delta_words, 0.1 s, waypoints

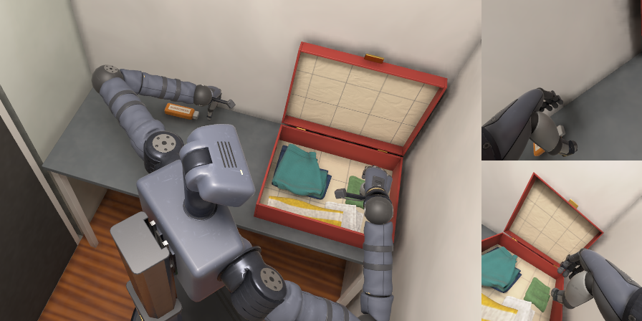R 455 1159 694, 8 93 35, 29 -36 89, 31, tips 15 24 124, 21 69 125, 4 70 126, -13 71 122, -27 72 109. L -13 1354 1126, -1 100 4, -27 4 -96, 78, tips 15 0 124, 21 -94 125, 4 -93 125, -13 -94 122, -28 -95 107. Base. Camera 1484, 6 83 55, 100 -7 0

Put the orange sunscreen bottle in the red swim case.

R right 1 up 4 tipaway 1 tipright 1 open 1t500500500i500500500m500500499r500500500l500501500 L left 20 down 4 away 11 tipnear 3 cw 2 tipright 1 close 1t500500500i500500500m500500500r500500500l500500500 B500500500
